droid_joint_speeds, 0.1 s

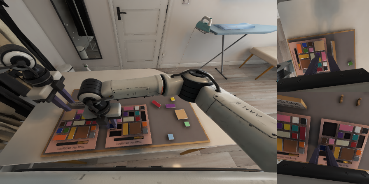R joints 78 -10 -91 89 -102 91 -85, 315 133 844, 0 0 -100, 8 -100 0, 24. L joints 119 71 -124 115 -84 80 -44, 395 347 904, 0 0 -100, 100 8 0, 36. Torso joints 338. Base. Head 0 50. Camera 147 0 1303, 64 0 -77, 0 -100 0

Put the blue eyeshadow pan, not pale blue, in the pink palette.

[-0.04, 0.01, -0.04, -0.03, -0.04, -0.04, -0.02, 0.86, 0.00, 0.00, 0.00, 0.00, 0.00, 0.00, 0.00, 0.72, 0.000, 0.000, 0.000, 0.00, 0.00, 0.00]
